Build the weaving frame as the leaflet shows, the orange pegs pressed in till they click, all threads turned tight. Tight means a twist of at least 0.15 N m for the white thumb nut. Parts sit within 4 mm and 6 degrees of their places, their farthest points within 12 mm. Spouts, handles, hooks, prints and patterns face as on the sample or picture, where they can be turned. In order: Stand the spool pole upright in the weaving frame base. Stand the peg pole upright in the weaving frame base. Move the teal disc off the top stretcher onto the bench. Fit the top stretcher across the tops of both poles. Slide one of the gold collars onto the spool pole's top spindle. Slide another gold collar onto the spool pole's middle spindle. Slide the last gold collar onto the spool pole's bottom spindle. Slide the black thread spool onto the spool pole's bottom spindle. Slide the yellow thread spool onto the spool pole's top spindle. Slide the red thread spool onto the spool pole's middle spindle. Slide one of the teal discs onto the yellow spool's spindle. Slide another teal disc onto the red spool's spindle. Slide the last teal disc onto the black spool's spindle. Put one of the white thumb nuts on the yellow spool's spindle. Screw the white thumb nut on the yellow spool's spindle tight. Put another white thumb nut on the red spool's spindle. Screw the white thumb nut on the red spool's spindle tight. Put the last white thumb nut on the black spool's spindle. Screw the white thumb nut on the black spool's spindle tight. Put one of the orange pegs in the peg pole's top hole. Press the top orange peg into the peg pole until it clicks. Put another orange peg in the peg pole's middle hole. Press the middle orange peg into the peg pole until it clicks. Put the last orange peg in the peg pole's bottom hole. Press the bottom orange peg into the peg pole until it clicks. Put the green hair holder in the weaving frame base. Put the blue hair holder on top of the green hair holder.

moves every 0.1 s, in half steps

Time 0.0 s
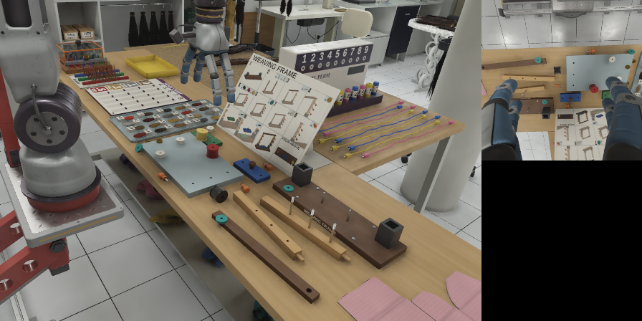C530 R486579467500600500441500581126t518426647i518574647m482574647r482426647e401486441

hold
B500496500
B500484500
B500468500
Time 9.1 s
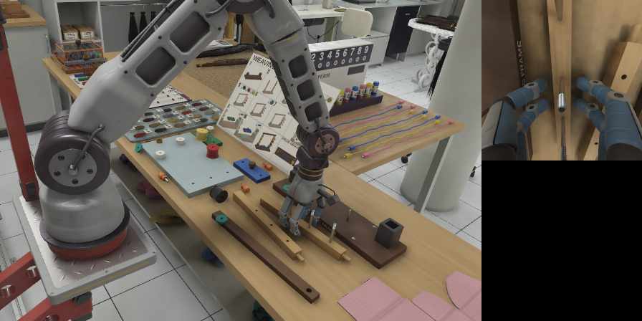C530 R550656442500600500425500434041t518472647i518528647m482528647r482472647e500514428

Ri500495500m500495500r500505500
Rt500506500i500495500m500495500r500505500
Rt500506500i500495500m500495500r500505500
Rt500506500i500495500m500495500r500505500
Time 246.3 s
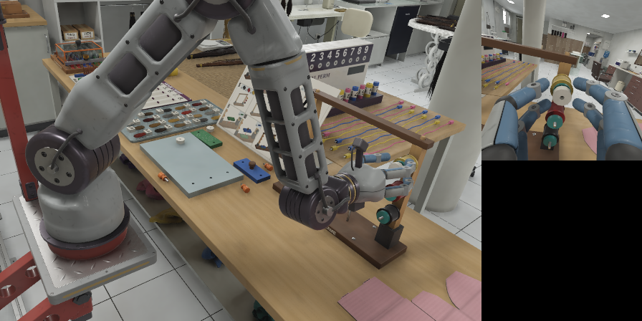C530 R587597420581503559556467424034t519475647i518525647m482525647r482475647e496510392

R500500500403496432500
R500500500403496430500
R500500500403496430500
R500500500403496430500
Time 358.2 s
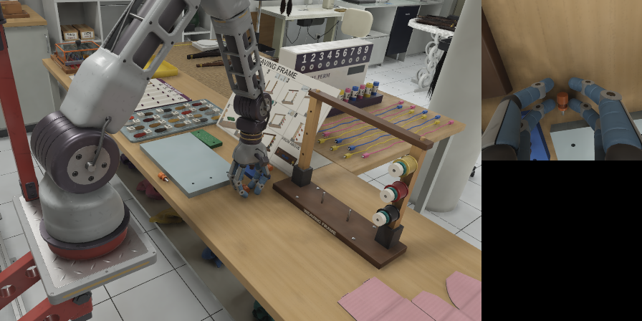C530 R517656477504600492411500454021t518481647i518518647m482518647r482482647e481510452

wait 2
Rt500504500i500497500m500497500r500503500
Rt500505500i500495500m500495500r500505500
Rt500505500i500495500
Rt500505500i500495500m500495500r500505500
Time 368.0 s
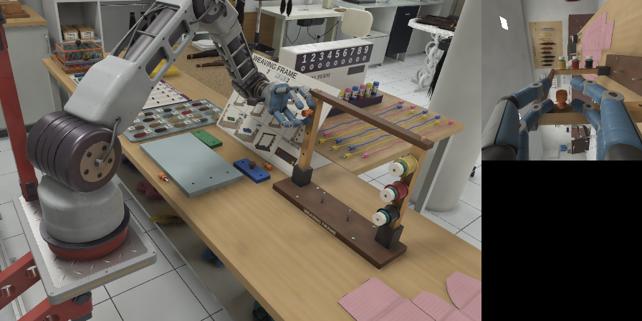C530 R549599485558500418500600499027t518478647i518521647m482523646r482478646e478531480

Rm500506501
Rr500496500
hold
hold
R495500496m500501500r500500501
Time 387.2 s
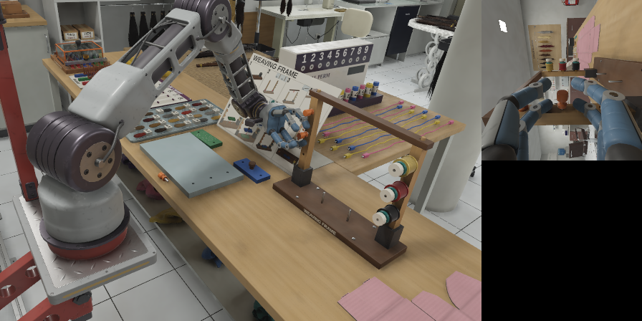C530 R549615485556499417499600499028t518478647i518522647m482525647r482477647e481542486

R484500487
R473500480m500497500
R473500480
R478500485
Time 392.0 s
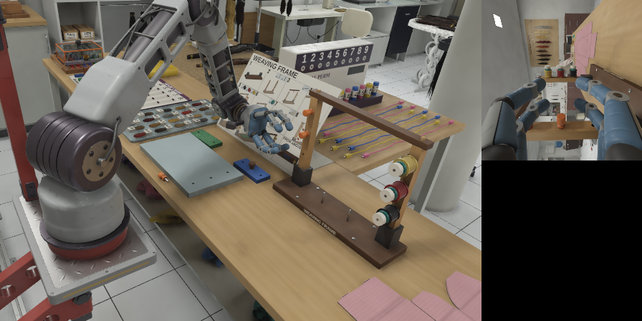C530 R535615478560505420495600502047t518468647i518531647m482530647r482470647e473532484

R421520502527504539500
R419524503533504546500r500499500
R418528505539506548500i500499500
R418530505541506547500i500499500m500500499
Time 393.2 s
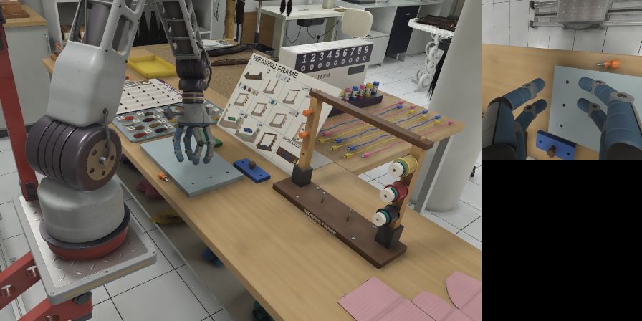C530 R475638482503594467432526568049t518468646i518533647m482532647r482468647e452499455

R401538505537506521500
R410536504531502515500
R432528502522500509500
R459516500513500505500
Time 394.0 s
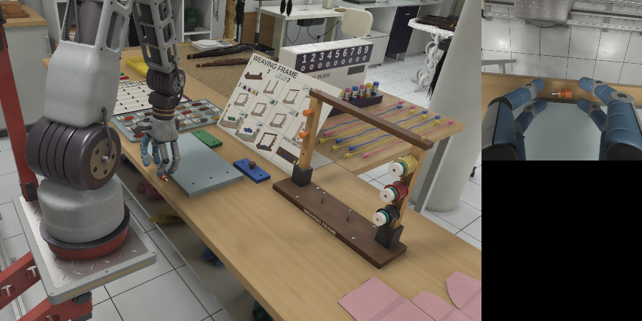C530 R454646484491599492432500573049t518468646i518533647m482532647r482468647e446497452

hold
R498508499
R498518499
R499530497497498501500
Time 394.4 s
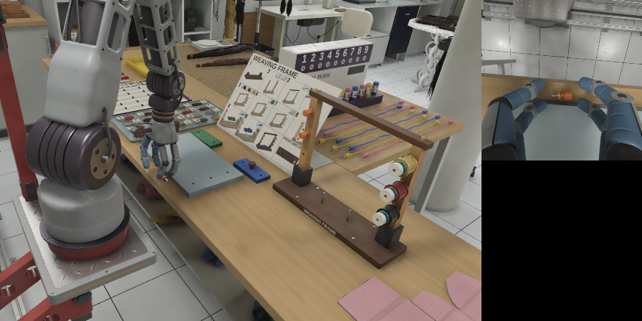C530 R453649483491599492431500573049t518468646i518533647m482532647r482468647e447498454

R500536496
R501534498
R498526499
R500518500
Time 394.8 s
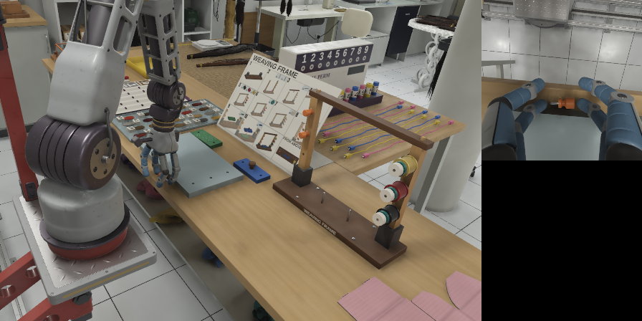C530 R453655483491599491431500572049t518468646i518533647m482532647r482468647e449502461

R500510500
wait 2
Rt500503500i500497500m500496500r500504500
Rt500506500i500493500m500495500r500505500
Rt500504500i500495500m500495500r500505500
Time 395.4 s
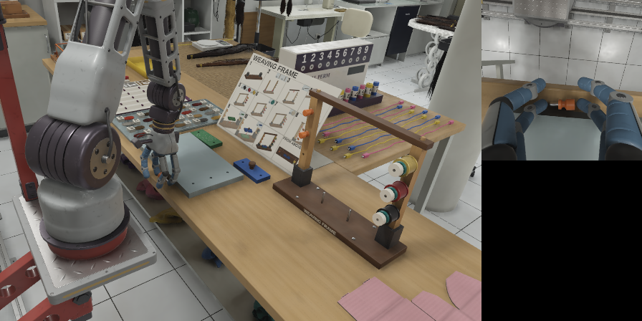C530 R453656483491599491431500572044t518470646i518531647m482531647r482469647e450503462

Rt500504500i500495500m500495500r500505500
Rt500504500i500495500m500495500r500505500
Rt500504500m500495500r500505500
Rt500501500i500497499m500496499r500504499
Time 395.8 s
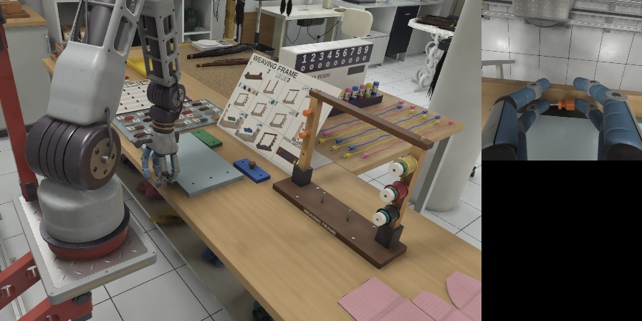C530 R453656483491599491431500572033t518476646i518524647m482528647r482473647e450503462

Rt500503499i500494498m500491498r500508498
Ri500494498r500509498
Rt500505499i500493499m500490498r500510498
Rm500490498
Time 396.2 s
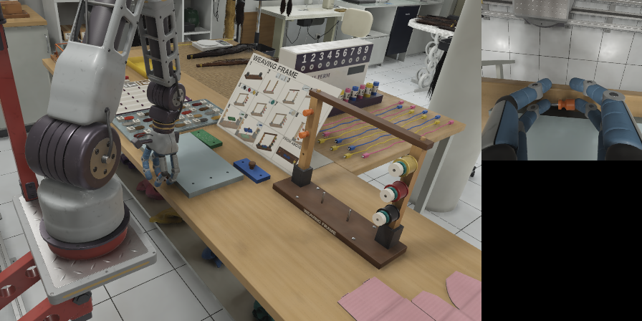C530 R453656483491599491431500572023t518479645i518518645m482527647r482474647e450503462

Ri500498500
Rt500497501i500506502m500496500r500503500
Ri500507502r500504500
Rm500495500r500505500
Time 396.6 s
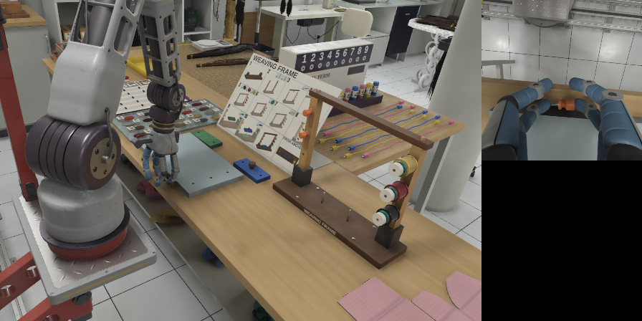C530 R453656483491599491431500572026t518478646i518520646m482527647r482473647e450503462

Rm500494500
Rr500506499
R500502500m500493499r500507499
R500500500m500492499r500508499
R500492500
R500480500m500491498r500509498
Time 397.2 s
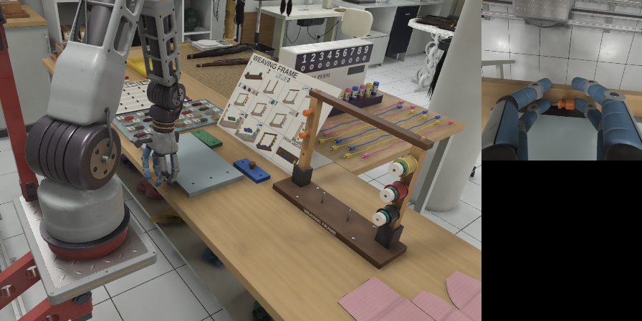C530 R453655483491599491431500572029t518478646i518523647m482526648r482474648e449502461

R504468502500494500500m500491498r500510498
R514462503500486500500m500490497
R529468508500472500500m500499500r500501500
R547482513500456500500m500504501r500496501
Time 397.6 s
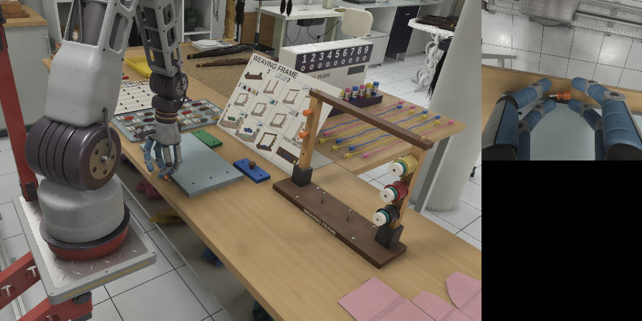C530 R456648484492599490423500564029t518478646i518523647m482518645r482482646e448499455

R560494518500444500500m500505501
R564498518500438500500r500496500
R560502516500442500500m500502500
R550508514500452500500
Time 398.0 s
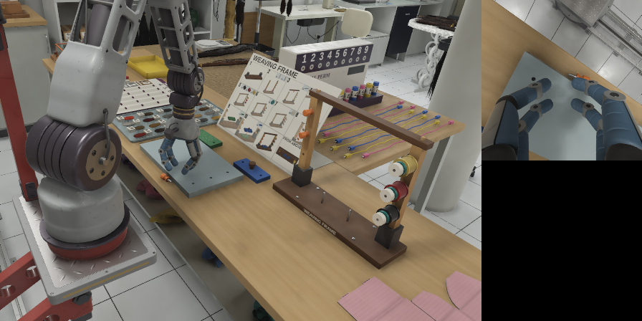C530 R469647488496599488404499526029t518477646i518523647m482522647r482478647e454501456

R535514510500466500500
R517518505501484498500
R504518500501496498500
R500512500
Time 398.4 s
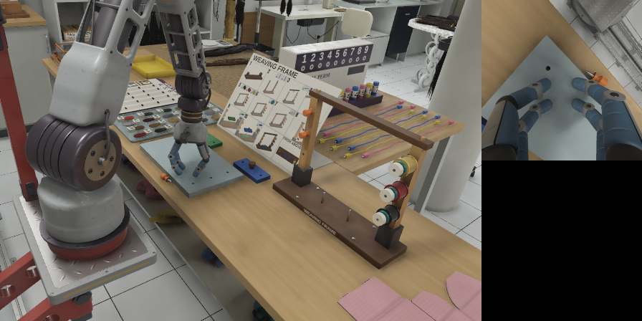C530 R474651489498599488401499511029t518477646i518523647m482523646r482477646e457503460

R500506500
hold
hold
hold
R498496499t500498500i500502500m500502500r500498500
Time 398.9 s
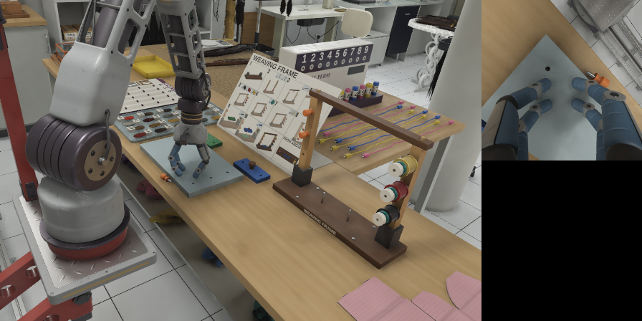C530 R474651489498599488401500511029t518477646i518523647m482523646r482477646e457504460

R496488498500504500500
R486476497503514499500i500502500
R474466494505528498500
R459466490507542499500
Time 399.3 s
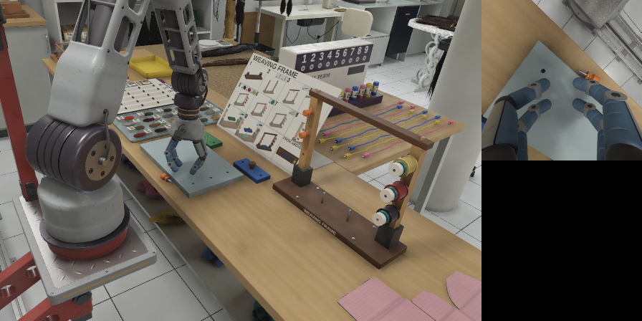C530 R471647488498599490402500522033t518476646i518525647m482525647r482475646e454500455

R450476486508554501500
R445492486506558502500
R445508486500560504500
R447522487494556504500
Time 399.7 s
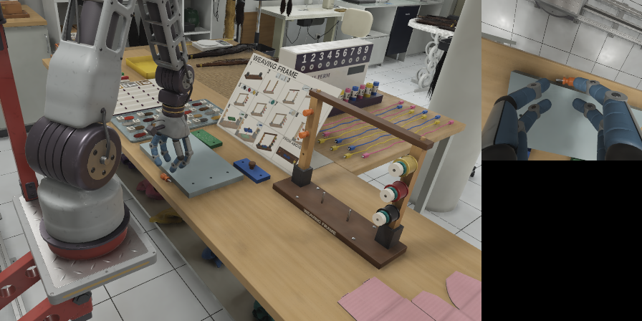C530 R460645485494600495420498560033t518476646i518525647m482525647r482475646e448496451

R454530485491548505500
R469526492494532504500
R484516496497518503500
R492506499
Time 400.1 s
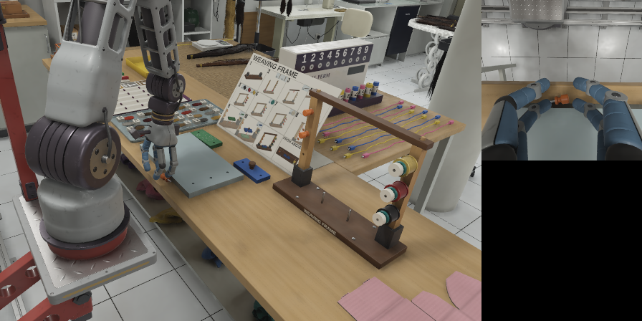C530 R453650483490599492438500578033t518476646i518525647m482525647r482475646e447499456

R498502499
R500500500500500500500
R502500501
hold
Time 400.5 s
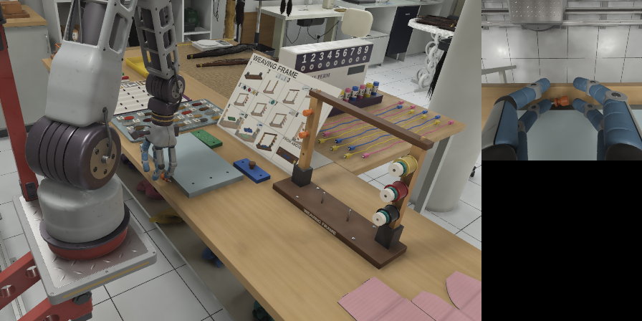C530 R452650483490599492439500579033t518476646i518525647m482525647r482475646e448499456

hold
hold
R500506500
R503512499
R503518499500498500500
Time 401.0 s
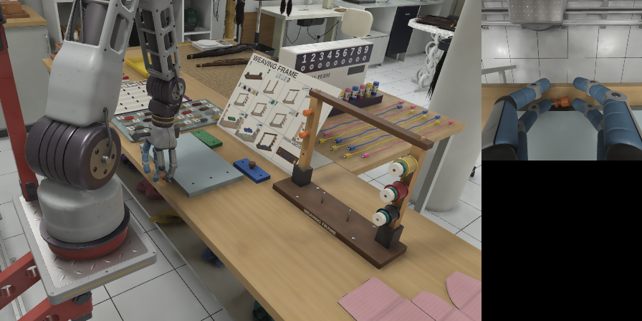C530 R453651483490599492438500579033t518476646i518525647m482525647r482475646e448500457

R501520498
R500520500
R500516500
R500510500
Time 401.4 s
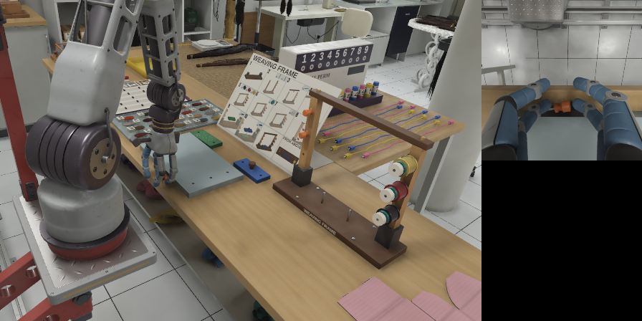C530 R453655483490599492438500578033t518476646i518525647m482525647r482475646e450502461

R500506500
hold
hold
hold
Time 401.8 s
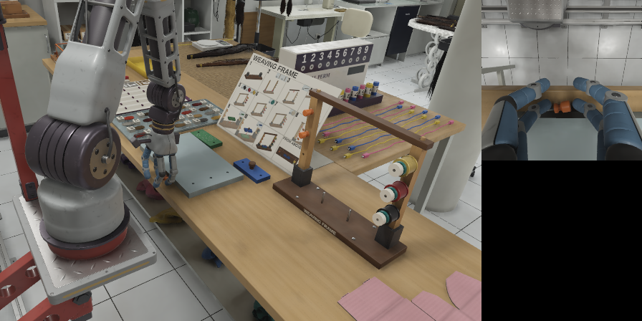C530 R453656483490599492438500578033t518476646i518525647m482525646r482475646e450503462

hold
Rt500503500i500496500m500497500r500503500
Rt500504500i500495500m500495500r500504500
Rt500504500i500495500r500504500
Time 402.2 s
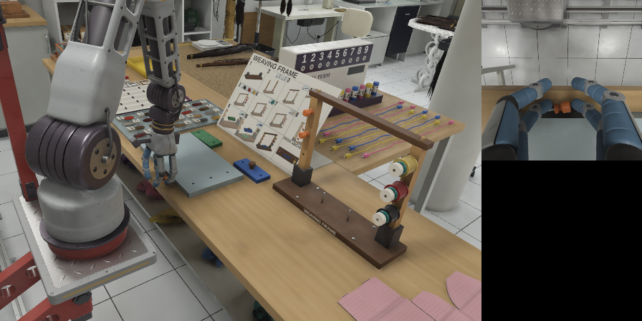C530 R453656483490599492438500578027t518479646i518521647m482522646r482478646e450503462

Rt500504500i500495500m500495500r500504500
Rt500504500i500495500m500495500r500504500
Rt500504500m500499500r500504500
Rt500501500i500497499m500496499r500504499
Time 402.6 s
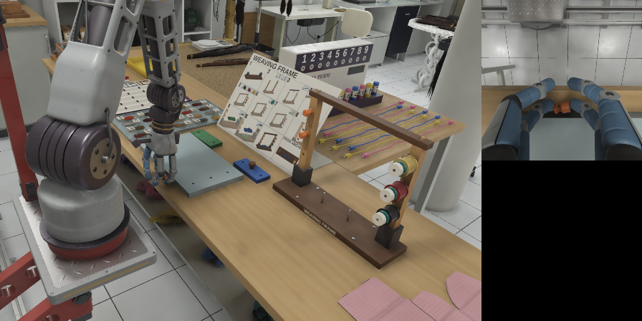C530 R453656483490599492438500578017t518483646i518516647m482520647r482480647e450503462

Rt500503499i500493497m500491497r500508497
Rt500503498i500492496m500490496r500510496
Rt500503498r500509497
Ri500497499
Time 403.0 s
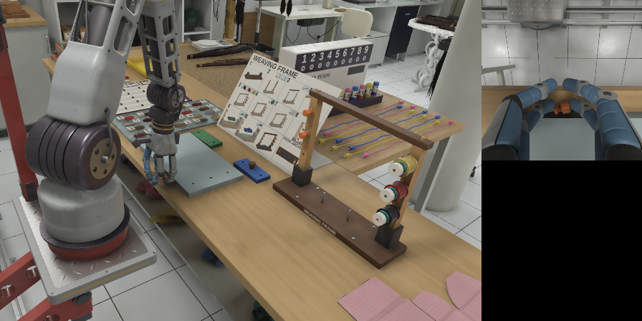C530 R453656483490599492438500578006t518486644i518509643m482519646r482481646e450503462

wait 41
R500498500
R500494500
R500492500
R500494500
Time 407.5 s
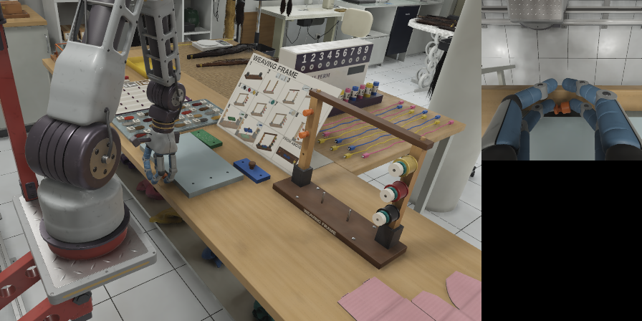C530 R453655483490599492438500578006t518487644i518509643m482519646r482481646e450502461

R500496500
hold
hold
hold
R500492500
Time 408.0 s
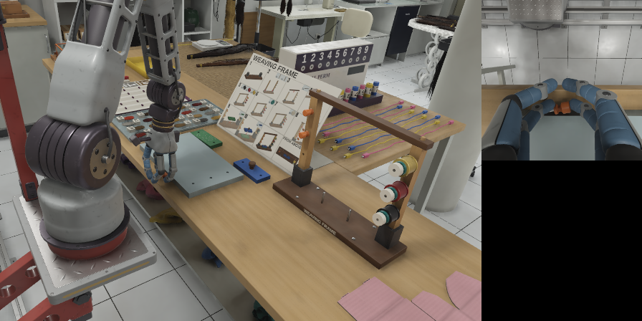C530 R453654483490599492438500578006t518487644i518509643m482519646r482481646e449502460

R500484500
R500470500
R502462501500498500500
R508466501500492500500
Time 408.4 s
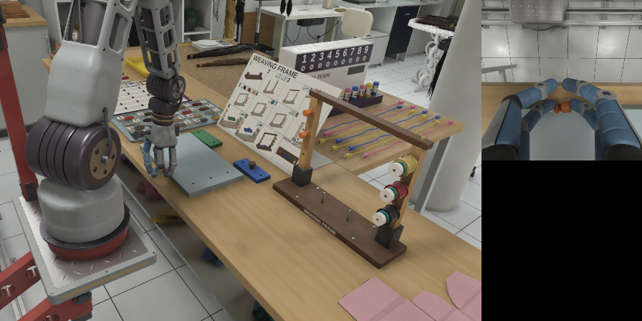C530 R453648483490599492437500578006t518487644i518509643m482519646r482481646e447498455

R516478502500482500500
R526490504500472500500
R532498507500466500500
R536502508500464500500
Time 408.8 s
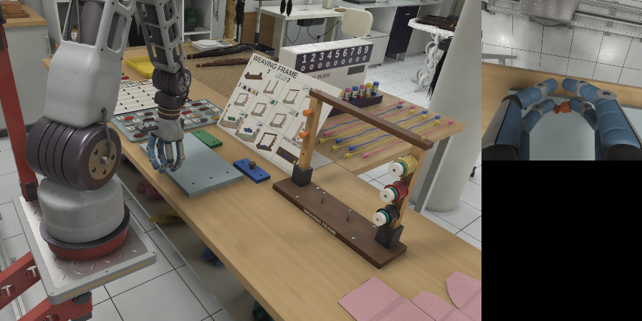C530 R458646484491599491424500565006t518487644i518508643m482519646r482481646e449497452

R534502507501464498500
R536502508501464498500
R534502507498464499500
R532506507498466499500
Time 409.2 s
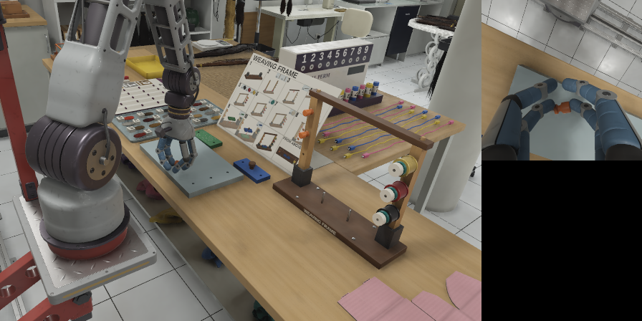C530 R465646485494599489409500542006t518487644i518508643m482519646r482481646e452499454

R527512507501472498500
R516520502500482500500
R506524502500492500500
R501518503
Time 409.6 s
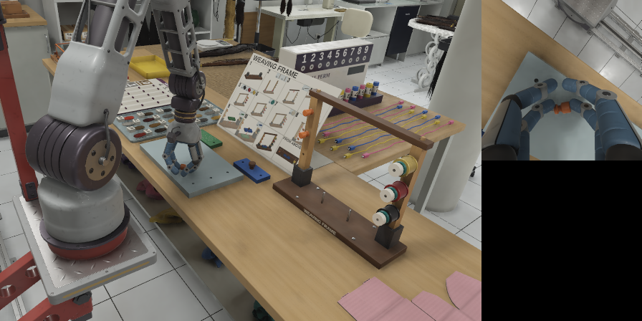C530 R469650486496599488404500528006t518487644i518508643m482519646r482481646e455502458

R500510500
hold
R500502500
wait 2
Rm500491497
Rt500498501i500504501m500494498r500505498
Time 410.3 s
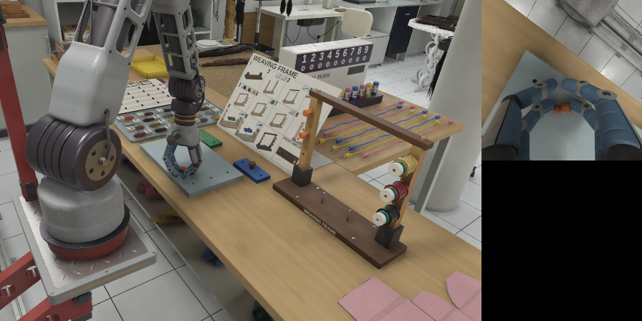C530 R469651486496599488404500528006t518487644i518509643m482519646r482481646e455502459

Rt500493502i500510503m500501500r500499500
Rt500490502i500514503m500505500r500496500
Ri500512503m500505501r500496501
Ri500507501m500504501
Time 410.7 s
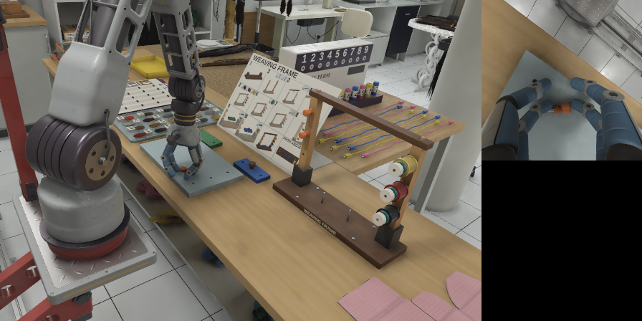C530 R469651486496599488404500529029t518477646i518522647m482523647r482477647e455502459

Rm500502500
Rr500499500
Ri500501500
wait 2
R500496500
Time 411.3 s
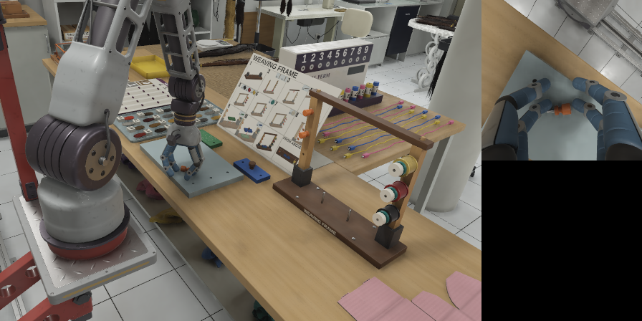C530 R469651486496599488404500529031t518476646i518524647m482524646r482476647e455502459

R500488500
R500474500500504500500
R499464502500510500500
R498468504501524498500
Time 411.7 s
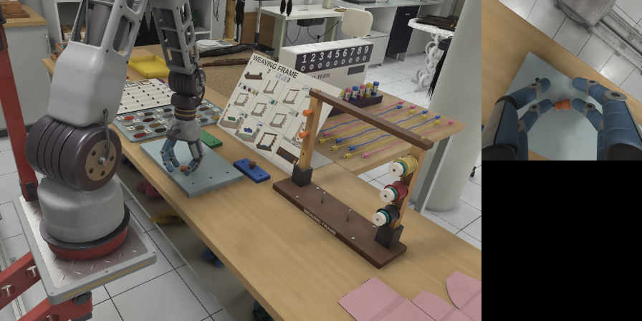C530 R469646486496599488405500532031t518476646i518524647m482524646r482476647e453500455

R498480506503540497500
R497490507503552497500
R499496508502558496500
R499498508502560496500
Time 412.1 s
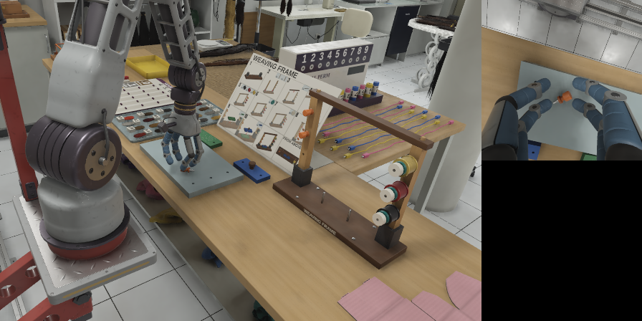C530 R469643488495600492422502563031t518476646i518524647m482524646r482476647e452498452

R499498508503560499500
R496498509503560499500
R498498510503560499500
R496498509503560499500
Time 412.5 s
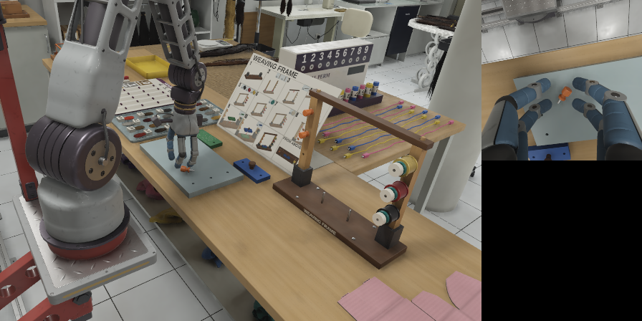C530 R468643490494600496458501591031t518476646i518524647m482524646r482476647e452498451

R499498508502560501500
R497498507500556500500
R500498506500550500500
R498500506502534501500
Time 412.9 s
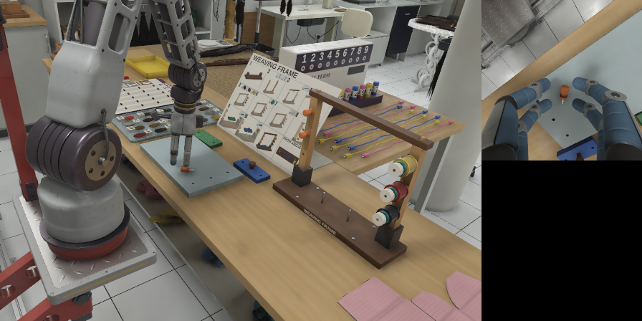C530 R468643492493600499498501600031t518476646i518524647m482524646r482476647e452497451

R499500502502518501500
hold
R500500500500502500500
hold
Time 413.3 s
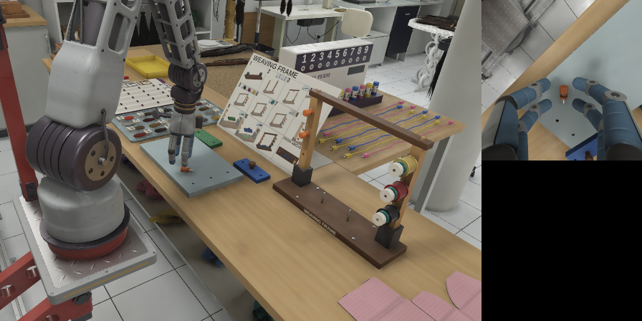C530 R468643492493600500507500600031t518476646i518524647m482524646r482476647e452497451

hold
R501506503500502500500t500501500i500498500m500499500r500502500
R500514504500504500500t500504500i500495500m500496500r500505500
R500526504500504500500r500505500
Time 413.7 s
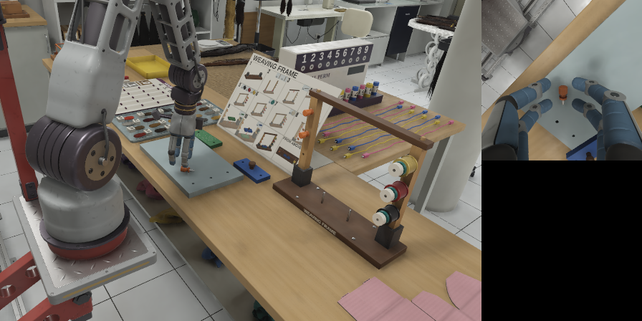C530 R468644493493600501509500600028t518478646i518522647m482523646r482478647e452498452

R501534503500504500500t500504500i500496500m500496500r500504500
R501534503t500508498i500487496m500488496r500513496
R500526500t500500501i500499500m500499500r500501500
R500516500t500499501m500501501
